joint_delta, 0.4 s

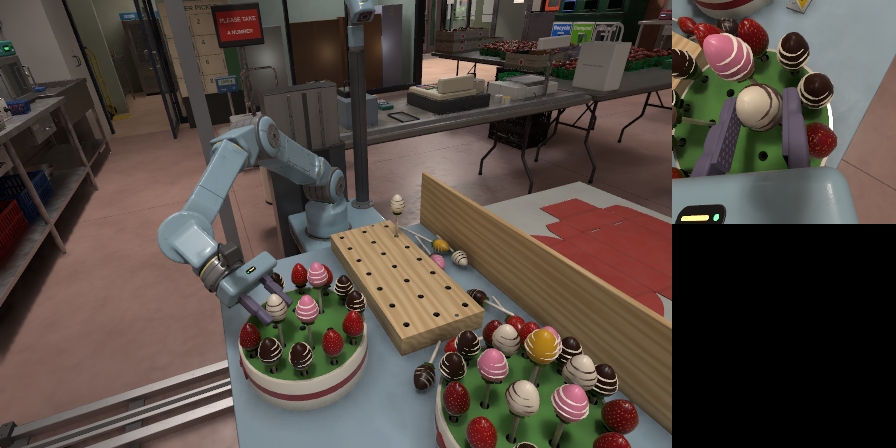R joints 45 47 15 62 33 72 63, 699 -296 151, 70 51 -50, 60 -80 3, 36. Torso joints 351. Base. Camera 1153 -314 556, -83 26 -50, 34 94 -7

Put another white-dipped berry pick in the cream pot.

R499500498492495507504510 B500500500
